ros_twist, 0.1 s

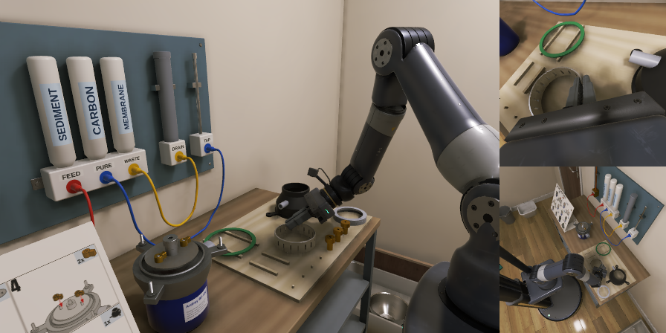R 521 -94 40, 62 54 -57, 66 -75 1, 5. Base. Camera 100 582 457, 61 -73 -29, -77 -63 -4

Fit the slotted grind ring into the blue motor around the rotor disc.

twist: {linear: {x: 0.003, y: 0.021, z: 0.142}, angular: {x: 0.00, y: 0.00, z: 0.00}}
gripper: {position: 0.000}
cmd_vel: {linear: {x: 0.000, y: 0.000}, angular: {z: 0.00}}
